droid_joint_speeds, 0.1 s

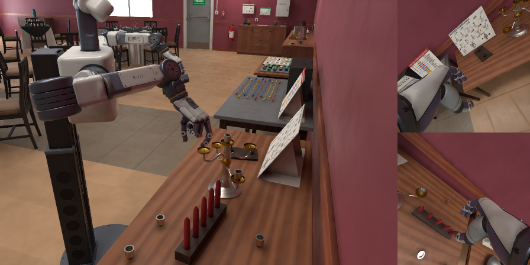R joints 43 104 -32 133 72 -82 70, 388 -442 365, -8 -2 -100, 83 -56 -5, 47, tips 15 16 124, 24 78 125, 7 78 125, -10 40 66, -22 39 59. L joints 39 104 -32 120 106 -54 -4, 429 400 373, 0 0 -100, -91 42 0, 55, tips 15 -12 125, 24 -82 125, 6 -82 126, -10 -40 66, -21 -39 59. Torso joints 720. Base. Camera 223 -1291 769, 19 90 -40, 98 -20 2

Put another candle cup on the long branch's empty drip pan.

[-0.44, -0.34, 0.51, -0.02, 0.23, -0.02, -0.78, 0.51, 0.000, 0.000, 0.000, 0.000, 0.000, 0.000, 0.000, 0.000, 0.000, 0.000, 0.000, 0.000, 0.000, 0.000, 0.000, 0.00, 0.00, 0.02, 0.00, 0.01, -0.02, 0.00, 0.42, 0.000, 0.000, 0.000, 0.000, 0.000, 0.000, 0.000, 0.000, 0.000, 0.000, 0.000, 0.000, 0.000, 0.000, 0.000, -0.005, 0.000, 0.000, 0.00]
